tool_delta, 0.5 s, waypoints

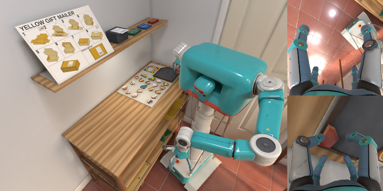R 306 918 1440, -13 98 11, -70 -17 69, 63, tips 0 -38 123, 38 0 123, 0 39 123, -37 0 123. L 158 845 421, 0 100 0, -64 0 77, 126, tips 0 73 123, 73 0 123, 0 -73 123, -73 0 123. Base. Camera 1797, -3 66 75, 100 5 0

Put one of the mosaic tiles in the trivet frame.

R498490497534494509493t500503500i497500500m500496500r502500500 L500500500 B500500500
